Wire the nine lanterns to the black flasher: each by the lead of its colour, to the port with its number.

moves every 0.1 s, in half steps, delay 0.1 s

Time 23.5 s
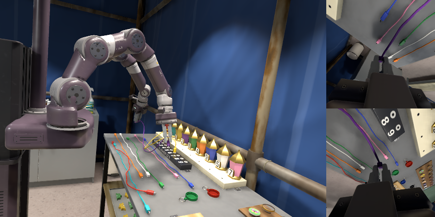C507 R514565474519597484598480493011e465464448 L466566576488594531443519420011e431463529

R522490614547516502500 L565486457466480453500
R521490611544514502500 L568486457466482453500
R521490611544512502500 L568484457469484452500
R520490613546512500500 L566486455470484454500
R520488613546512500500 L566486455472484455500
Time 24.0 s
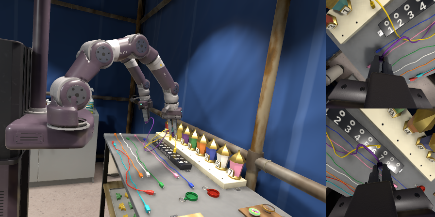C507 R520563506517596521595489472011e469469453 L484563564527596502465512407011e428461531

R521488611544512499500 L568486457474486456500
R521490611544510496500 L570486456477486459500
R521496611543510494500 L569492455480486461500
R519520602537510491500 L564516458486488466500
R515548584530510491500 L553544465490488471500
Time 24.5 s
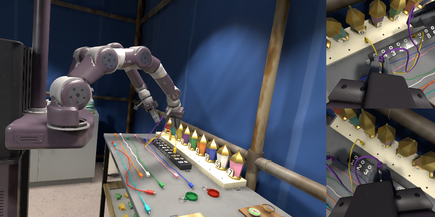C507 R527561537524581554591500460011e472482462 L503562553560579489482501402011e429468529

R507574552521510493500 L532568479494490482500
R502588520511506496500 L512580492500494490500
R498578503504504498500 L501570496
R497556498501502498500 L498550496502498497500
R498528496 L497526495
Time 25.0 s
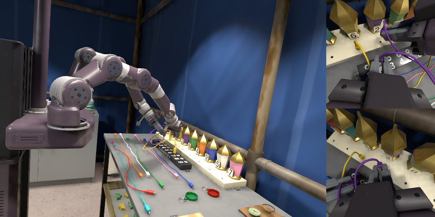C507 R529579546530573561589502454011e473500466 L509579549569572491487499401011e432483530

hold
hold
hold
hold
hold
R497506498 L500506500
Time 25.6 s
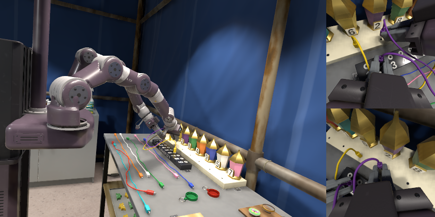C507 R529583546531573562589501454011e473503466 L508583549570571492488500401011e432486530

R497514498 L500514500
R498514499 L501512498
R498508499 L500508497
R498506499 L497508498
R498510496 L497510498
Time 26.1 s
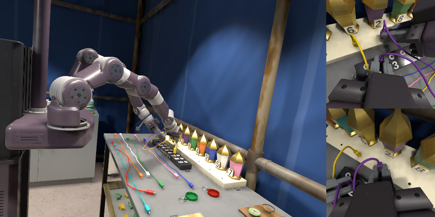C507 R528586546531573562589501454011e473506466 L509586549570571491488500401011e433489530

R498516496 L500516497
R498526496e505522504 L500524497
R500540497e506526505 L500538497e508516503
R500550497e506518505 L500544500e511526506
R498552499 L500542500
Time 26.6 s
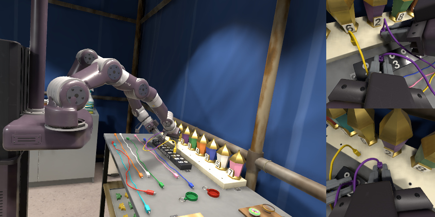C507 R528587546532570564589501454011e473510466 L508588549572569493488502401011e434494531

R498550499 L500534500
R500522500e502498504 L500520500
R498506499 L501506498
R498502499 L500504500
hold
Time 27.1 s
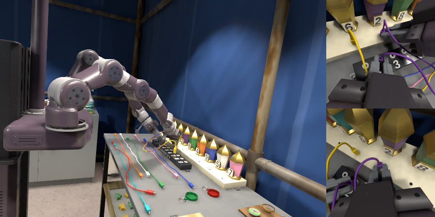C507 R528589546531572562589501454011e473508466 L509588549570571491488500401011e434492531

L500502500
hold
hold
R498502499502500501515 L500502500502500501511
hold
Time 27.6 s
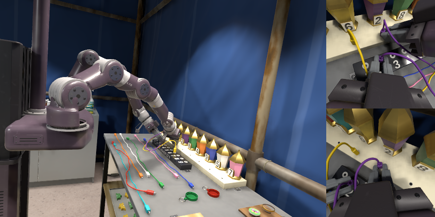C507 R528589546531572562589501454011e473509466 L509588549570571491488500401014e434492531

R498502499499500502500
R498498499
R497494498 L495494496
R495472491 L490470497498500499500
R492446484502496501500 L486444499498502499500
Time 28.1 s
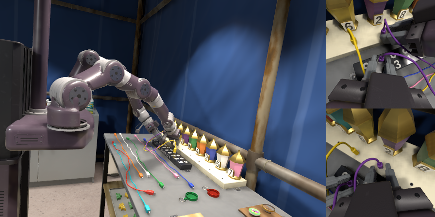C507 R528589546531573562589502454026e473506466 L508588549570571491488500401022e433489531

R489422478499490504500 L480424499498508499500
R487408472495484506500 L474416500499514502500
R488406460489480504500 L473420504505522507500
R488418447482476501500 L470432509510526510500
R489446427473476499500 L461450520512526517500
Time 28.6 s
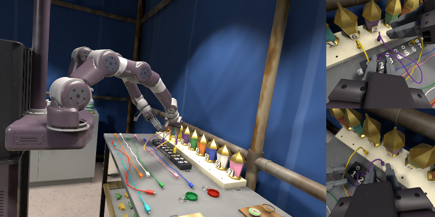C507 R526569540522575562593503464026e472489461 L503569550568572485478501403022e427476530

R492474410467478500500 L452466531517526524500
R494494401463480499500 L449486539522524530500
R494504398460482496500 L448500540525520533500
R495508399458482495500 L446506542527518537500
R494506401458482495500 L448508543529518538500
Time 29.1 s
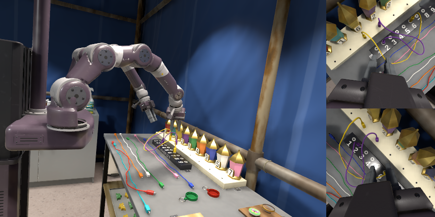C507 R524562514513592537599492486026e471473452 L490562560543589487453510412022e426465533

R494506401458482492500 L448512543532518540500
R494508401456482491500 L449516541533516542500
R494516401453480491500 L452522541536516541500
R495524404452480493500 L456532539538518543500
R494538411452478493500 L463542534538520543500
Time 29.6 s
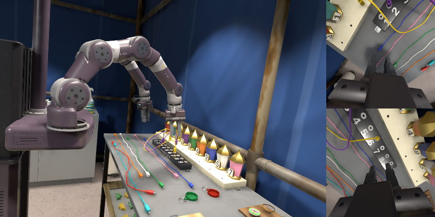C507 R522566488516599501598484510026e469470450 L476567572507599511434513426022e431466532

R495550419452474493500 L468548528538522543500
R496560425454472494500 L470552525539526541500
R495562432455470495500 L473554524540528539500
R494560437455468495500 L475550521538528535500
R495554442457470496500 L478546518535526533500
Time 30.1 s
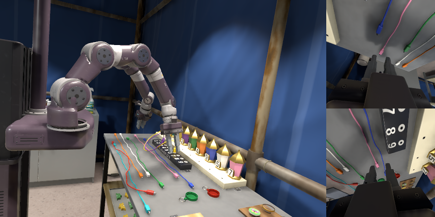C507 R521581467526590466591490541026e471479455 L468582580478586546415506447022e443481530

R496540456464478497500 L483534512529522525500
R498528470474484497500 L489524507520516516500
R497514485486492499500 L493512502511508509500
hold
hold
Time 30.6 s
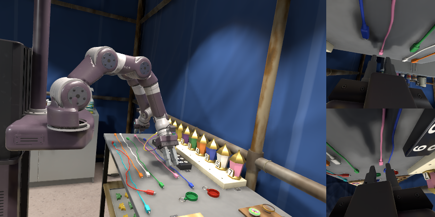C507 R521589459533579449583501556026e472487459 L465589583472571565408499461022e447490528

hold
R506508487495500496500 L493508509
R513518477491500493500 L489518520500498500500
R516522477487500490500 L488522521
R513520480487500490500 L488520518500498500500
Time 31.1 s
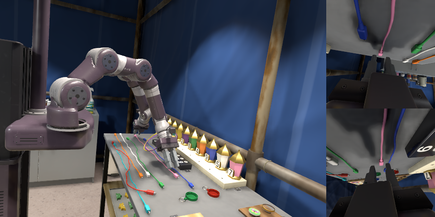C507 R522592456536576445583500556026e473492460 L464592586472571564408499460022e447493531

R507518485492498494500 L492518514
R503516490495498496500 L494516508
R501514493497500498500 L496510502
R500510497 L498508499
hold
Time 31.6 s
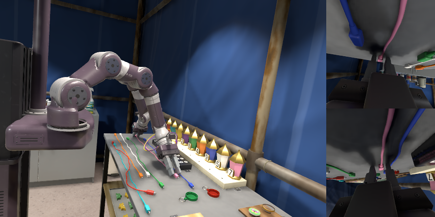C507 R524596453540570441583500556026e474498461 L462597588471571564409499459022e447497533

hold
hold
hold
R500506497502500501474 L498502499498500499478
hold
hold
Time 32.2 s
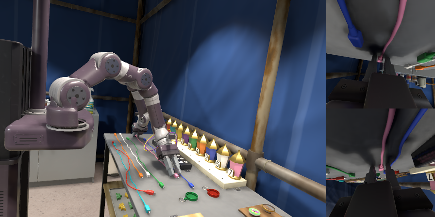C507 R524596453540570441583500556013e475498461 L462596588471571564409499459011e447497533

hold
hold
hold
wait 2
R505484497506502502500 L507476491499496494500
R508462496513506503500 L515448481500492490500
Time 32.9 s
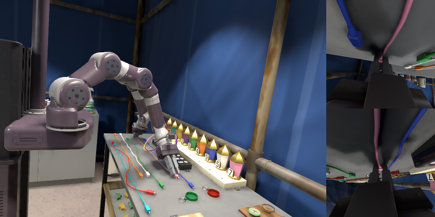C507 R525595453539571441583500555011e475496460 L463595588471572564409501458011e447495532

R509440495526518500500 L519416469496482482500
R508430493537530501500 L523398462494472472500
R509430495543538501500 L529398454489470466500
R512436497543542501500 L538412446483470464500
R515442497542544502500 L551436433476474463500
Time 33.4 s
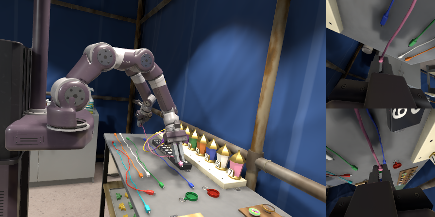C507 R527580453526586457594487531011e475480451 L469573579477581554422518441011e441477526

R521446496543544501500 L562460422470478464500
R529452495544544499500 L567478415467482464500
R538458494545544498500 L567486413466486463500
R545468492545542495500 L565488411464486461500
R549476493546540493500 L566490410463486463500
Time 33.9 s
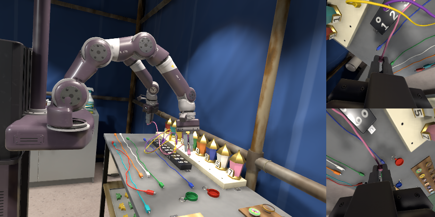C507 R537566452516598492596483478011e477468434 L488565554503597523443521420011e436465520

R552482493546538490500 L568490411465488464500
R555486492544538489500 L570488412463488466500
R555488492544538489500 L567488413463488466500
R556488493543536488500 L567490413465488464500
R556490493540534485500 L567490413466490465500
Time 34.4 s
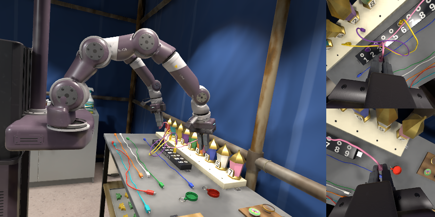C507 R553563450528593525579493440011e481469423 L507562530533594494459508409011e436464516

R556490493539534483500 L567488413469490465500
R558494495535532482500 L568486411472490465500
R559504493529530480500 L567492413475490465500
R549532496522526482500 L562514422482488468500
R535558497514520486500 L552544434490486474500
